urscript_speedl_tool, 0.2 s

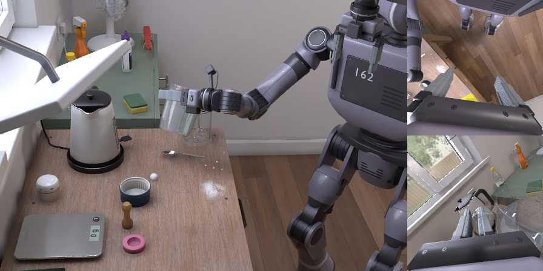R -85 815 1509, -93 12 36, 37 45 81, 17. L 415 617 1360, 0 100 0, 76 0 -65, 94. Camera 1057, 2 53 84, 100 -4 0

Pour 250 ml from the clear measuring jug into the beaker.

speedl(in_tool([0.005, 0.002, -0.002, 0.02, -0.01, 0.10]), a=5) # right
rq_move(254) # right
speedl(in_tool([0.000, 0.000, 0.000, 0.00, 0.00, 0.00]), a=5) # left
rq_move(0) # left
